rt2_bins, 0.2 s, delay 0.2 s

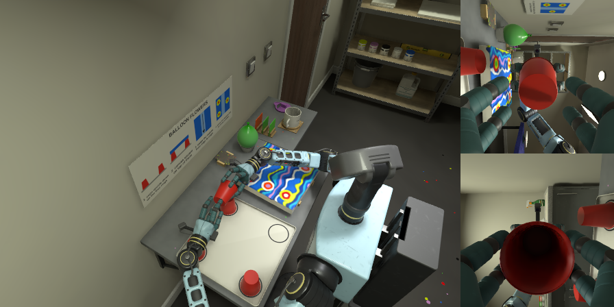R 473 -25 206, 18 98 0, -1 0 -100, 55, tips 19 -36 131, 19 36 131, -19 36 131, -19 -36 131. L 466 71 205, 18 -98 0, 0 0 100, 58, tips 19 37 131, 19 -37 131, -19 -38 131, -19 37 131. Base. Camera 104 553 1095, 37 -60 -71, -85 -52 -1

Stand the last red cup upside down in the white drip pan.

0 128 128 128 128 128 128 163 128 128 128 128 128 128 128 128 128 128 128 128 129 121 128 128 128 128 163 128 121 128 128 134 128 128 133 128 128 122 128 128 128 128
